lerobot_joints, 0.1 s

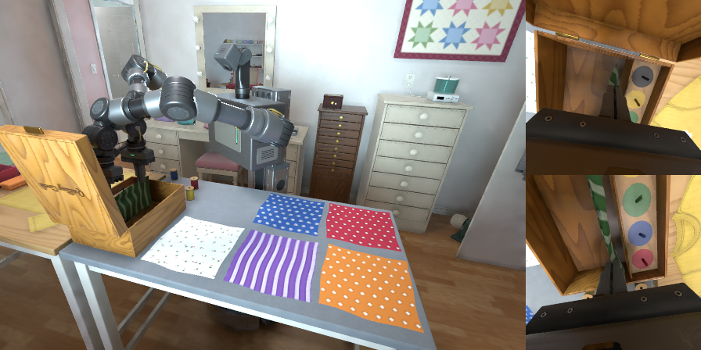R joints 121 -1 -119 94 -58 28 151, 510 -16 139, 2 1 -100, 57 -82 0, 2. L joints 114 -5 -127 63 -68 29 12, 651 83 139, 14 10 -98, 57 -82 0, 2. Torso joints 660. Base. Camera 730 960 590, -59 -69 -42, -77 63 3
{"right_j1.pos": 121.1, "right_j2.pos": -0.9, "right_j3.pos": -118.9, "right_j4.pos": 94.3, "right_j5.pos": -57.9, "right_j6.pos": 27.7, "right_j7.pos": 150.5, "right_grip.pos": 2, "left_j1.pos": 114.1, "left_j2.pos": -4.7, "left_j3.pos": -127.1, "left_j4.pos": 62.9, "left_j5.pos": -67.9, "left_j6.pos": 28.9, "left_j7.pos": 11.7, "left_grip.pos": 2, "t1.pos": 659.6, "forward.pos": 0.0, "left.pos": 0.0, "turn_left.pos": 0.0}

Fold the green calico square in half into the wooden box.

{"right_j1.pos": 119.3, "right_j2.pos": -1.7, "right_j3.pos": -118.8, "right_j4.pos": 94.7, "right_j5.pos": -57.6, "right_j6.pos": 25.8, "right_j7.pos": 151.7, "right_grip.pos": 0, "left_j1.pos": 113.1, "left_j2.pos": -2.9, "left_j3.pos": -126.2, "left_j4.pos": 66.0, "left_j5.pos": -67.2, "left_j6.pos": 26.1, "left_j7.pos": 13.2, "left_grip.pos": 0, "t1.pos": 659.7, "forward.pos": -0.1, "left.pos": 0.0, "turn_left.pos": 0.0}
